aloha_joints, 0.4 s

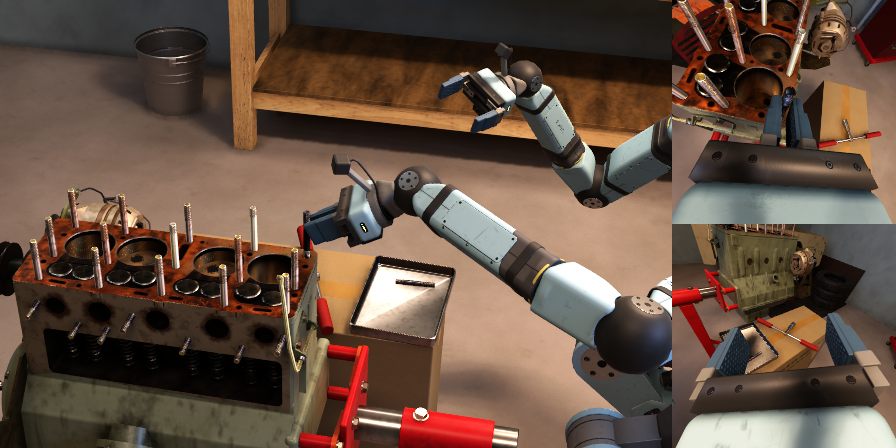R joints 31 24 -10 126 -121 60 -25, 570 -179 987, 66 75 -7, 72 -61 34, 94. L joints 117 57 -108 99 -126 54 61, 740 405 1054, 88 9 -47, 10 -100 0, 10. Torso joints 82. Camera 440 1823 2032, 16 -82 -56, -98 -20 2
[2.049, 1.002, -1.876, 1.722, -2.198, 0.938, 1.070, 0.11, 0.541, 0.418, -0.177, 2.204, -2.116, 1.042, -0.432, 1.00, 0.082]

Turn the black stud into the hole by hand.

[2.000, 1.093, -1.819, 1.608, -1.512, 0.626, 0.151, 0.00, 0.544, 0.417, -0.178, 2.204, -2.118, 1.045, -0.430, 1.00, 0.081]
